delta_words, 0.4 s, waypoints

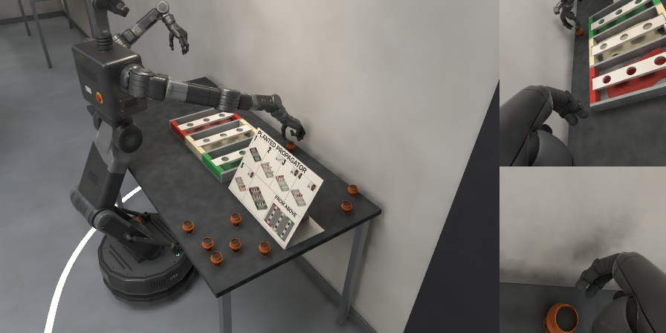R 209 1080 1729, 0 100 0, 100 0 5, 52, tips 15 13 124, 24 80 125, 6 80 125, -10 40 66, -21 39 60. L -380 824 2203, 0 100 0, -81 0 58, 72, tips 15 -3 124, 24 -90 126, 6 -90 125, -10 -40 66, -21 -39 60. Base. Camera 1157, 0 59 81, 100 -1 0

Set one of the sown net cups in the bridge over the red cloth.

R left 1 down 29 away 2 open 1t500500500i500500500m500500500r500500499l500500500 L right 0 close 1t500500500i500499500m500499500r500500500l500500500 B500500500
